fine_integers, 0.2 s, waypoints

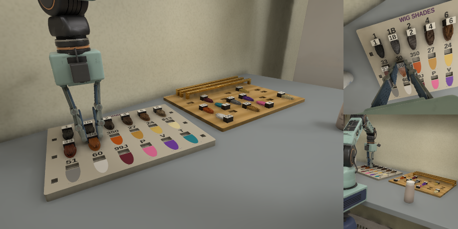R 635 282 45, 0 0 -100, -19 -98 0, 23. Base. Camera 156 405 275, 73 -56 -40, -62 -78 -4
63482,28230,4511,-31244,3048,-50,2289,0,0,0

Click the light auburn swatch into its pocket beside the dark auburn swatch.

63469,28149,4042,-31244,3047,-40,10,1,1,0
